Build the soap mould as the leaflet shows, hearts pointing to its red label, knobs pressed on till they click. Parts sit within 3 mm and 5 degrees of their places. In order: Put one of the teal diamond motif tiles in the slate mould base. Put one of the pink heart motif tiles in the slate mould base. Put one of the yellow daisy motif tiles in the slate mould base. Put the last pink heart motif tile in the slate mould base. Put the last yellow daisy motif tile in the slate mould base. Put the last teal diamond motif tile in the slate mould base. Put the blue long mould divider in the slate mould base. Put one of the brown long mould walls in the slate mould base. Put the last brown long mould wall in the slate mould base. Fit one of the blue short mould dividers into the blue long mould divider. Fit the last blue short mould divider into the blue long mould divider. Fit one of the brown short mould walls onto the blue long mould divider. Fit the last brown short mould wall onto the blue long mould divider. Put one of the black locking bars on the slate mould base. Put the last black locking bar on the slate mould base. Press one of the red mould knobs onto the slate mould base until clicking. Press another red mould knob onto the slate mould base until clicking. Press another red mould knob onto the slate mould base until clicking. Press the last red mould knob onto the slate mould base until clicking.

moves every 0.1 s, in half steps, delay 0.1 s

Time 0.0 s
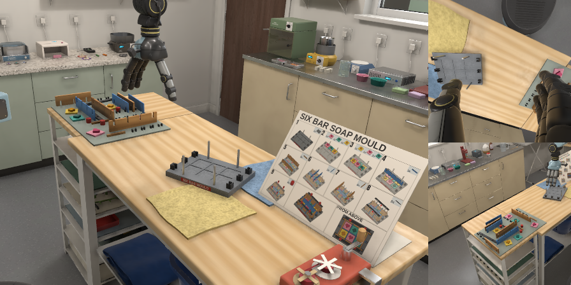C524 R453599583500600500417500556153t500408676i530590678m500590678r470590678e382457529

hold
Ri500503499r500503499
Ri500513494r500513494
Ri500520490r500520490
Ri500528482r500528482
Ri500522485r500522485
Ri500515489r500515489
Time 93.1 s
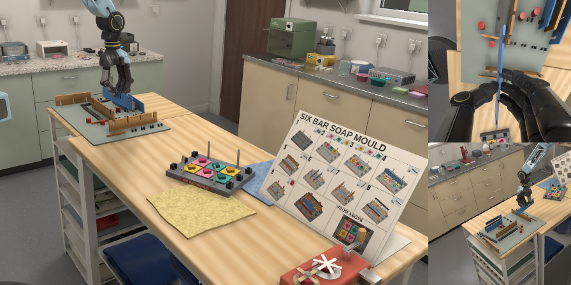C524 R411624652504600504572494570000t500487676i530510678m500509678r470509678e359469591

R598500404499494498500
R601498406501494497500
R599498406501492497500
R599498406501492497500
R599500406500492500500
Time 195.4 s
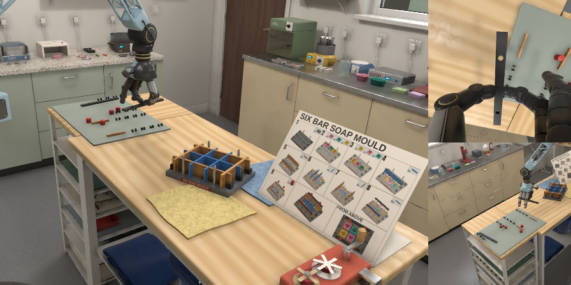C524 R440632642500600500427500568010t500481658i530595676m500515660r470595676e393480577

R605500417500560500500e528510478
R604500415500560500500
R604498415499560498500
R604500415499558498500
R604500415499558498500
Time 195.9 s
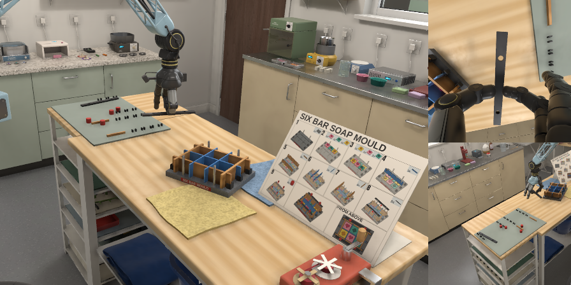C524 R468632620500600500474500597010t500481658i530595676m500515660r470595676e401483570

R606500415499560498500
R605500417499560498500
R604500415499558498500
R602502416499554498500
R601506418499548498500
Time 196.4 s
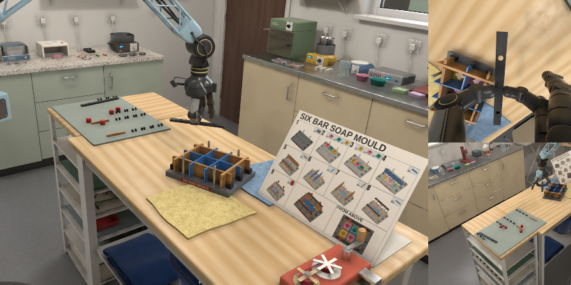C524 R496633598501600500529500596010t500481658i530595676m500515660r470595676e412492565

R588512429499534498500
R571518442499520498500
R546522461
R525522481
R511514494499500498500
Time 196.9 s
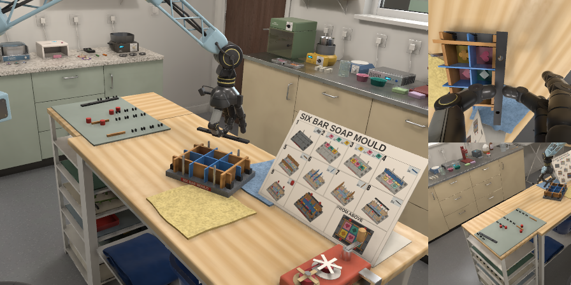C524 R517636581500600499554500584010t500481658i530595676m500515660r470595676e423504559

hold
hold
hold
R495514498
R492530496
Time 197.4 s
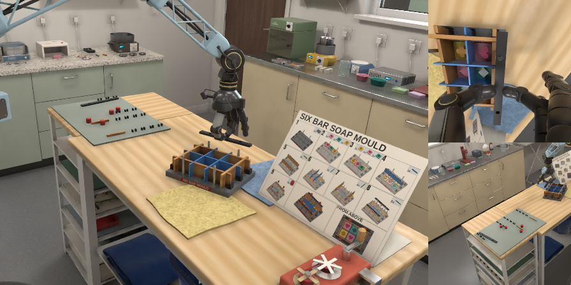C524 R518638580501600499554500584010t500481658i530595676m500515660r470595676e424506559

R495532498
R500524500
R500520500
R500520500
R500520500
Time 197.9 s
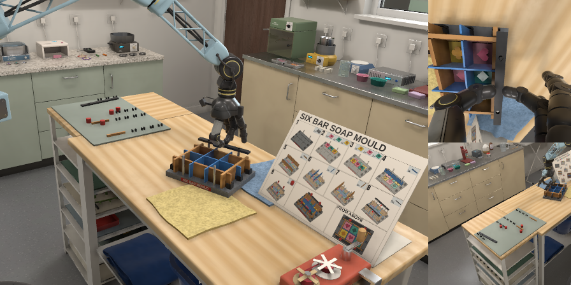C524 R517645580501600499554500584010t500481658i530595676m500515660r470595676e425509559

R500518500
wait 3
R500502500t500506497m500491495
Rt500502499m500497498
Rt500499500m500501500
hold
Rt500498500m500501500
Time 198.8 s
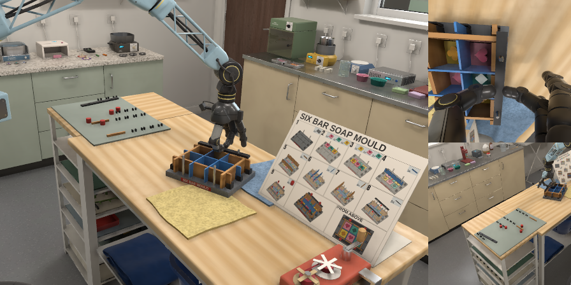C524 R517648580501600499554500584011t500481658i530595676m500515660r470595676e426511559

Rm500502500
Rt500496500m500503500
Rm500504500
Rt500498500i500505497r500505497
Rt500501500i500516491m500501500r500517491
R500494500t500501500i500520489r500520488
R500472500i500519488r500519487
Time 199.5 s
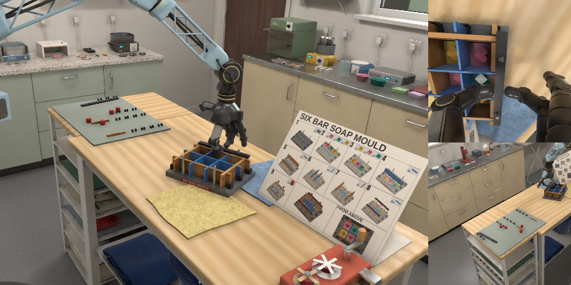C524 R517649580501600499554500584019t500477658i530600674m500519660r470601674e426511559

R497450503i500515489r500511491
R486438513502502499500i500506495r500510492
R471444531500504500500i500504497
R444460560500508500500i500505496r500505496
R422476586498514501500i500505496
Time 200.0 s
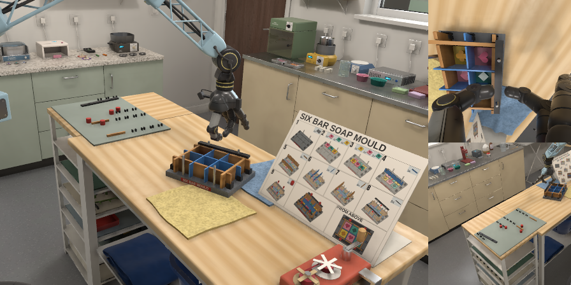C524 R515637583502600500555499583018t500478658i530619662m500519660r470623659e422503560

R408488600498522501500i500504496e442464571
R406496601500528500500i500503497e439470574
R408500600501532502500
R407500598501534502500
R406498601500532500500
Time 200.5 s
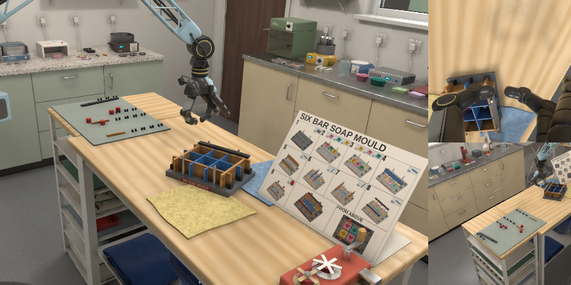C524 R492634607502600499572499570018t500478658i530624657m500519660r470624657e406493576

R405498599500532500500
R408498600500532500500
R410500599501534502500
R408500600501534502500
R406500601500532500500
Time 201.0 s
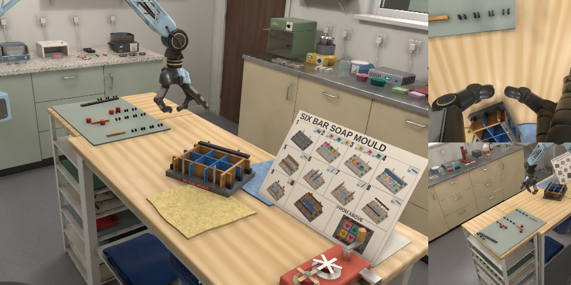C524 R467634633501600500590499545018t500478658i530625657m500519660r470624657e389489593

R406500601500532500500
R408500600500532500500
R410500599500532500500
R408500600500532500500
R405500599500534500500
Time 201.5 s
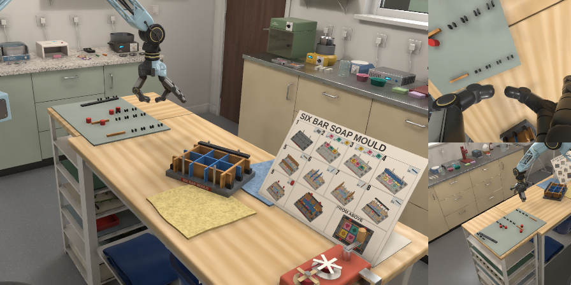C524 R442634659501600499599499515018t500478658i530625657m500519660r470624657e371491608

R405500599500534500500
R408500600502532499500
R408502600502532499500e427528546
R409500597500532500500e427532546
R405500599500532500500e430536543
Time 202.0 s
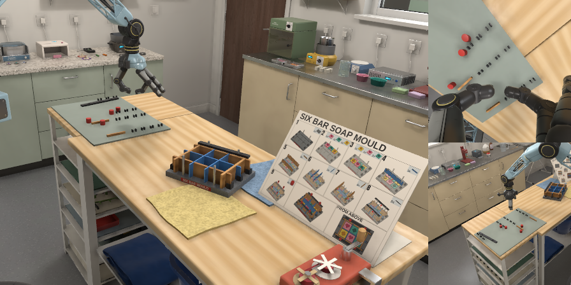C524 R417634685500600499599499484018t500478658i530625657m500519660r470624657e352496621

R408500600502534499500e435536539
R408502600502534499500e437542537
R408500600502532499500e440546536
R407502598502532499500
R409508597502532499500
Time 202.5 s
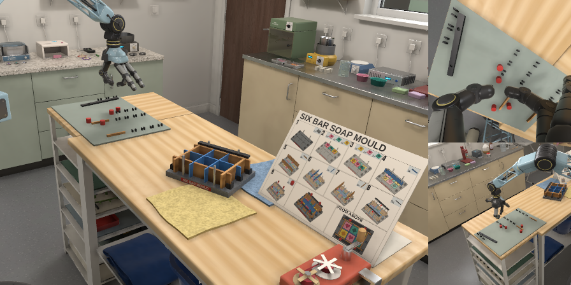C524 R392634712500600499589499455018t500478658i530625657m500519660r470624657e334507631

R410520595502532499500
R421542584502528499500
R432564572503522501500
R454578550503514501500
R474582528503508501500
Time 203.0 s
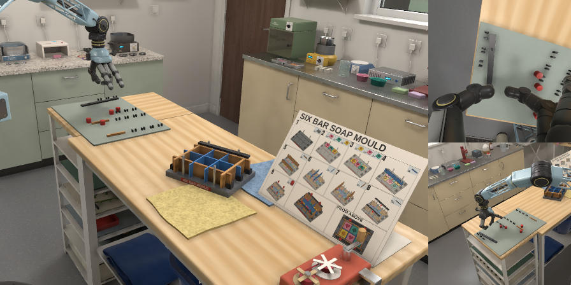C524 R370642735500600499574499433018t500478658i530625657m500519660r470624657e324526640

R489566512503504501500
R499544503
R502520499
R499506498502500499500
hold
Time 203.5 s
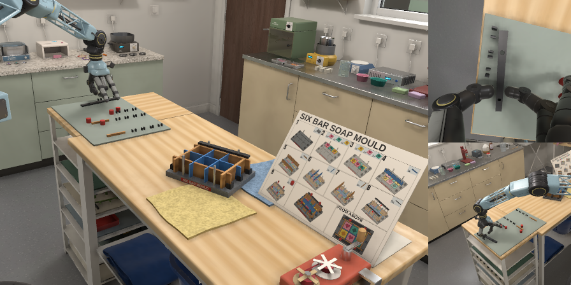C524 R366657739500600499571500430018t500478658i530625657m500519660r470624657e324538644

hold
R502500499
hold
R502500499
R504500499
hold
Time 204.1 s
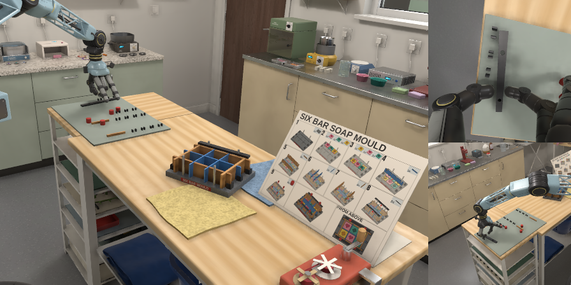C524 R366656739500600500571500430018t500478658i530625657m500519660r470624657e324538644

hold
hold
R501522497t500497500m500503500
R503540497
R503546497m500503500
R500532500
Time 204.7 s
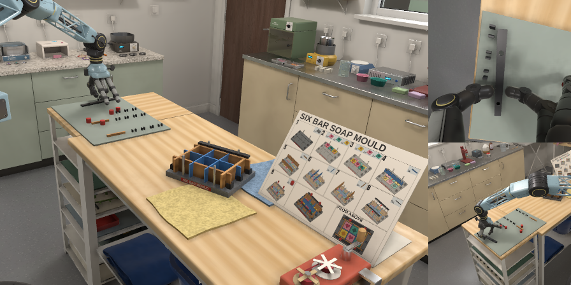C524 R367661738500600500571500429021t500477658i530625657m500521660r470624657e325541644

R500518500
hold
hold
hold
R500500500t500505500m500496500
Rt500506500m500495500
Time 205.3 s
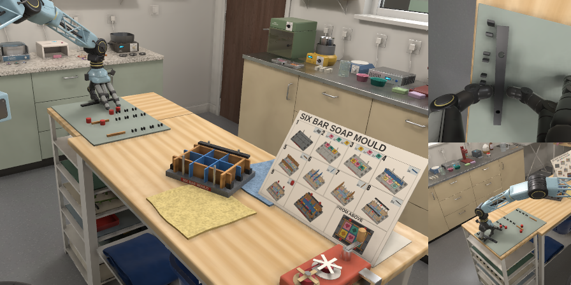C524 R367665738500600500571500430024t500476658i530625657m500522660r470624657e325544645

Rm500495500
Rt500504500m500495500
Rt500498500m500498500
Rt500500499i500498501m500496498r500498501
Rt500503497i500493506m500492495r500493506
Rt500506496i500493506m500489494r500493506
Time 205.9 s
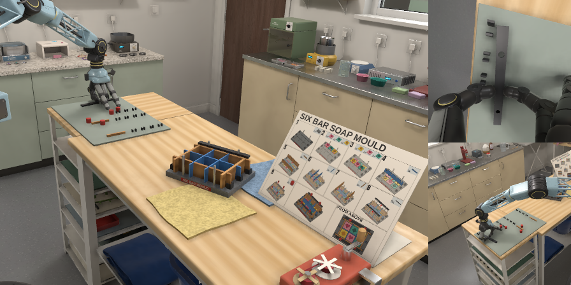C524 R367665738500600500571500430015t500479658i530624657m500517660r470624657e325544645

Rt500506497i500492506m500491495r500492506
R500496500t500505498i500492506m500494498r500492506
R500496500t500502500i500492506m500498500r500492506
R500496500i500492505r500492505
R500490500t500502499i500492505m500497499r500492505
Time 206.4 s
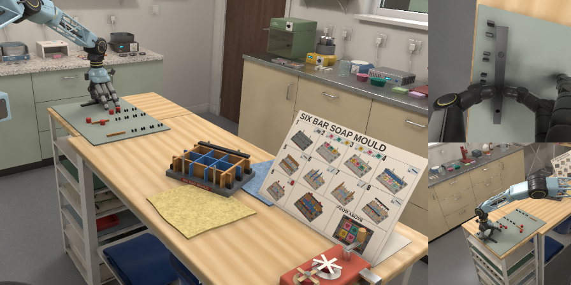C524 R367665738501600500571500429011t500481657i530614665m500515659r470615665e325543645

R500482500t500504499m500496499
R500472500i500495504m500495498r500494504
R500462500i500494504m500496498r500493504
R500462500i500493504m500495498r500493504
R500466500t500504498i500495503m500494497r500493504
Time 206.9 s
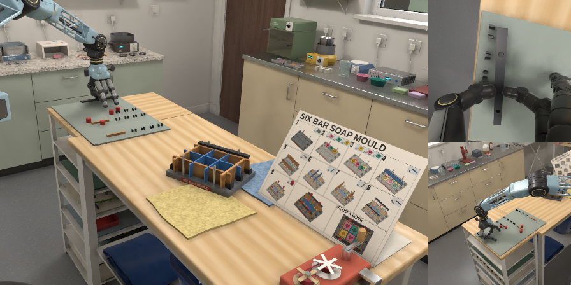C524 R367659738500600500571500430011t500481658i530606671m500515660r470605671e325539644

R500476500t500505498i500495502m500492497r500494503
Rt500506497i500495502m500491496r500495502
Rm500490495
R502500499t500507496i500497501m500489494r500498501
Ri500498501
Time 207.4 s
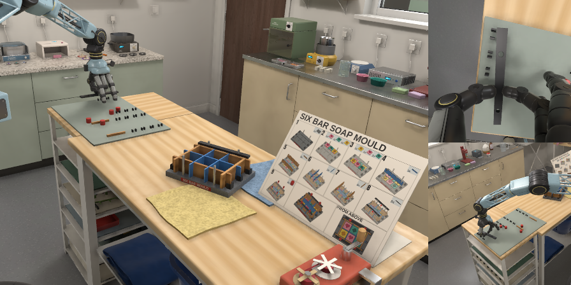C524 R367654739500600500571500430011t500481658i530597675m500515661r470596676e324536643

R501482497t500508496m500488494e491492499
R502454495m500488493
R511428482500504500500
R527414461500508500500
R544420438500512500500
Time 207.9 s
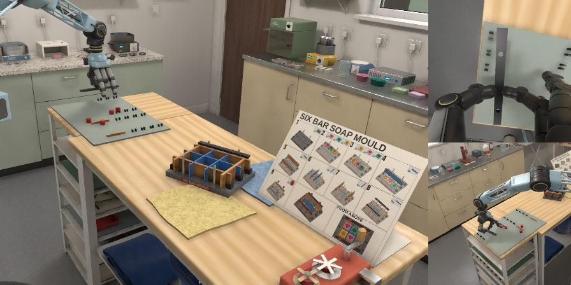C524 R369644736500600500570500428010t500482658i530595676m500515661r470595676e323530642

R556436417499516498500
R565462401497520499500
R570482391497522499500
R575494387497524499500
R575496387499524498500
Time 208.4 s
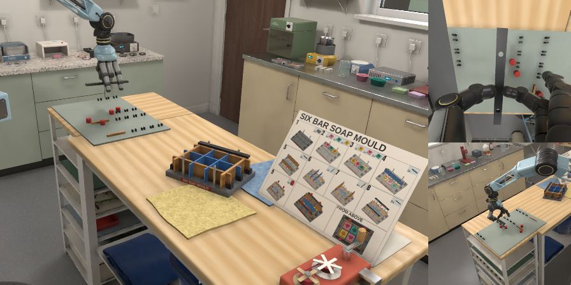C524 R385633712501600501557500418010t500482658i530595676m500515661r470595676e324508632

R574498390499524498500e519458474
R573498388499524498500e521464476
R575498387497524499500e528468476
R575498387497524499500e532470476
R574498390497526499500e534472477
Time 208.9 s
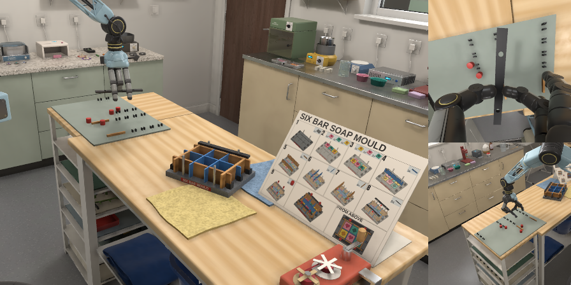C524 R405632683502600501537500407010t500482658i530595676m500515661r470595676e330496625

R572498390499526498500e536476477
R571498388499524498500
R575498387497524499500
R575498387497524499500
R574500390499524498500
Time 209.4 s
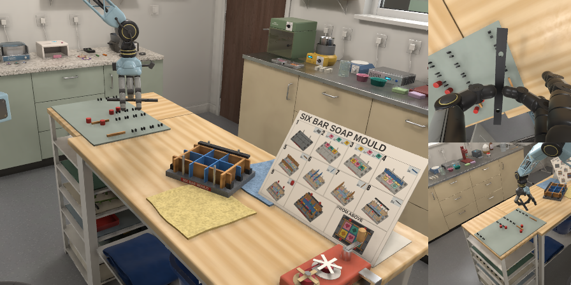C524 R424632653503600500515499401010t500482658i530595676m500515661r470595676e341489618

R573500388499524498500
R573498388497524499500
R574498390497524499500
R572498390499524498500
R573500388499524498500
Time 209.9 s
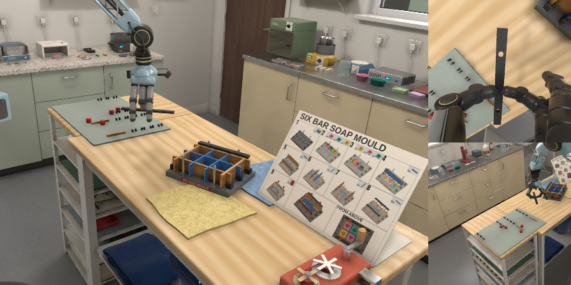C524 R444632624504600498493499400010t500482658i530595676m500515661r470595676e356486612

R573498388499524498500e557508480
R573500388497524499500e557512482
R572500390497524499500e562514476
R573500388499526498500e564514471
R574498390499524498500
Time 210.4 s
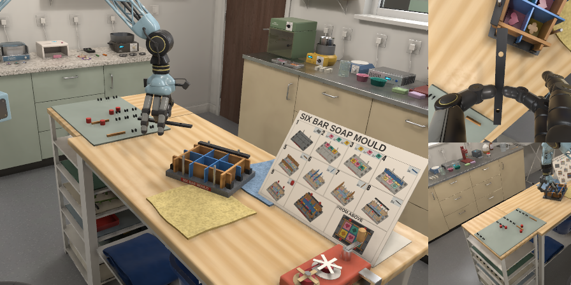C524 R464633595504600497471498404010t500482658i530595676m500515661r470595676e372488605

R574498390497524499500
R573500388497524499500
R573502388499522496500
R571502388499520496500
R564508399499514498500
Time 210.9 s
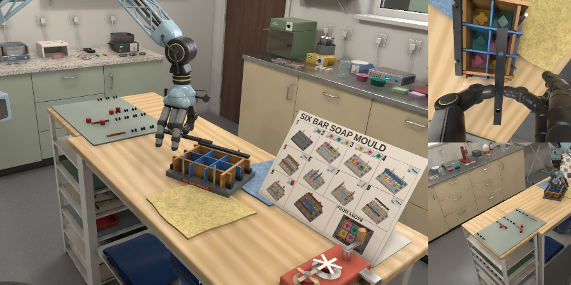C524 R483633565505600495451498413010t500482658i530595676m500515661r470595676e390493596

R557514415499508498500
R542520437499504498500
R525522462
R511518483
hold
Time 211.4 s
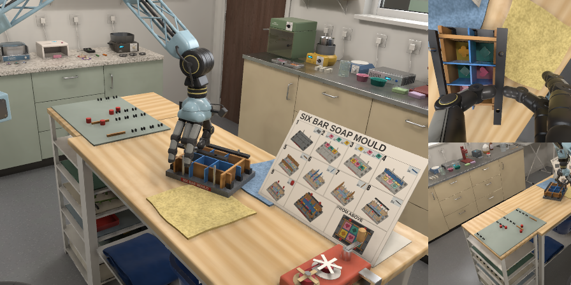C524 R495637548505600494446498416010t500482658i530595676m500515661r470595676e405500587

R498500501500500500500
R498498501
hold
R498508501
R496524501501502497500
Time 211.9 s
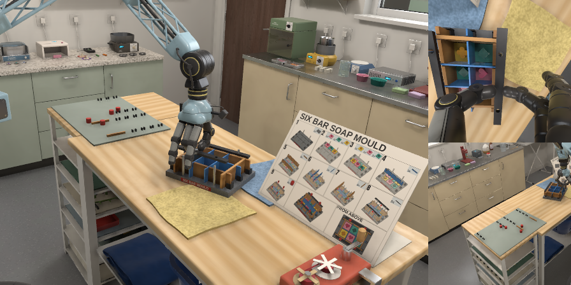C524 R495638548505600494446498416010t500482658i530595676m500515661r470595676e406501587

R496532501
R498528501
R500522500
R500522500
R499520498
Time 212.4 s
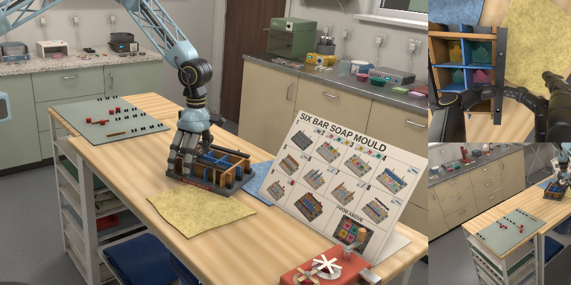C524 R495645548506600495445499416010t500482658i530595676m500515661r470595676e408504587

R499518498e508514504
R500512500
hold
hold
hold
hold
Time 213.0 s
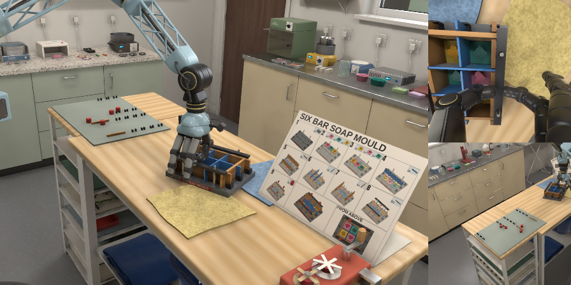C524 R495648548506600495445499416011t500481658i530595676m500515660r470595676e409507587

Rt500506497m500491495
R500502500t500502499m500497499
Rt500499500m500501500
hold
Rt500498500
Rt500498500m500502500
Rt500496500m500504500
Rt500498500
Ri500511494r500511494
Ri500519489m500501500r500519489
R499496498i500520488r500520488
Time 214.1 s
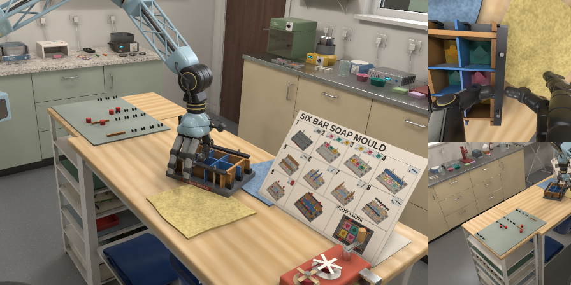C524 R495649548506600495445499416018t500478658i530600674m500519660r470600674e409507587

R499474498i500518488r500518488
R497450503i500513491r500511492
R488438513r500508493
R474444528501498502500i500504496r500505496
R448460556501494502500t500501500i500502498
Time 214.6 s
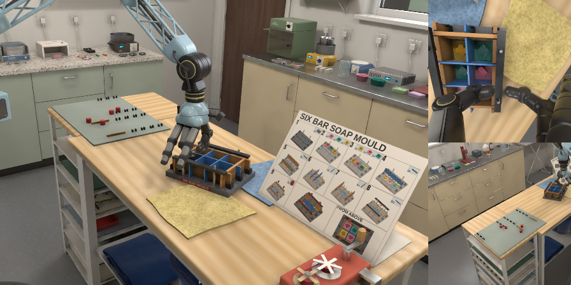C524 R493639550506600495445499416018t500478658i530623658m500520660r470622659e405501587

R422474580501492502500
R408486595501488502500
R406494596501486502500
R408500595501484502500e420472543
R408500595501484502500e421476540
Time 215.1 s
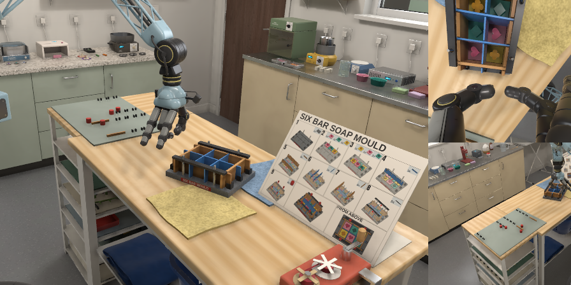C524 R472634571506600497454500411018t500479658i530625657m500520660r470625657e387489595

R407500598501484502500e423474533
R406500596501484502500e424476526
R408500595501484504500
R408500595499484504500
R406500596499484503500
